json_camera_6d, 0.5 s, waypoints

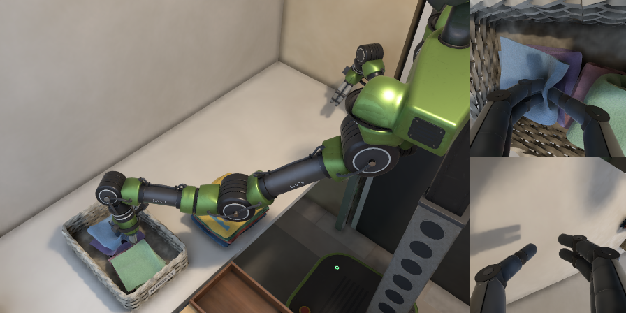R 409 -227 1780, -49 75 44, -35 29 -89, 30, tips 0 -24 146, 12 23 147, -12 23 147. L -348 243 1386, -27 47 84, 68 71 -18, 2, tips 0 7 142, 12 -11 145, -12 -12 146. Base. Camera 2050, 1 -70 -72
{"right": {"position": [0.409, -0.227, 1.780], "rotation": [0.799, 0.589, -0.122, -0.352, 0.293, -0.889], "gripper": 0.030, "thumb": [0.000, -0.024, 0.146], "index": [0.012, 0.023, 0.147], "middle": [-0.012, 0.023, 0.147]}, "left": {"position": [-0.348, 0.243, 1.386], "rotation": [0.682, -0.521, 0.513, 0.679, 0.712, -0.179], "gripper": 0.002, "thumb": [0.000, 0.007, 0.142], "index": [0.012, -0.011, 0.145], "middle": [-0.012, -0.012, 0.146]}, "base": [0.000, 0.000, 0.000]}

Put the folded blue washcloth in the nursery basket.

{"right": {"position": [0.409, -0.227, 1.780], "rotation": [0.799, 0.589, -0.122, -0.352, 0.293, -0.889], "gripper": 0.030, "thumb": [0.000, -0.024, 0.146], "index": [0.012, 0.023, 0.146], "middle": [-0.012, 0.023, 0.147]}, "left": {"position": [-0.346, 0.245, 1.386], "rotation": [0.682, -0.521, 0.513, 0.680, 0.711, -0.182], "gripper": 0.000, "thumb": [0.000, -0.004, 0.137], "index": [0.012, 0.001, 0.141], "middle": [-0.012, 0.001, 0.140]}, "base": [0.000, 0.000, 0.000]}
